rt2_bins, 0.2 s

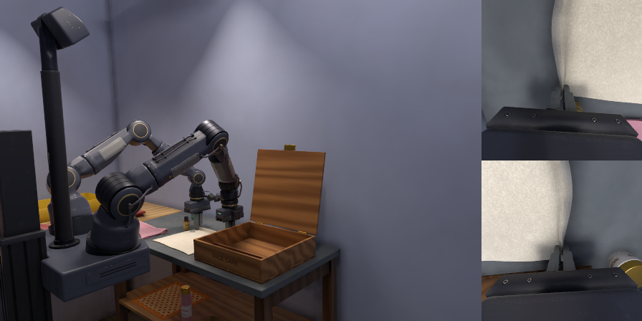R 560 -143 15, -1 0 -100, 100 -4 -1, 5. L 568 67 15, -1 0 -100, -100 3 1, 5. Base. Camera -480 -1206 494, 72 69 -12, 69 -72 -3

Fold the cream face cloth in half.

0 128 128 128 128 128 128 252 128 127 128 128 128 128 245 128 128 128
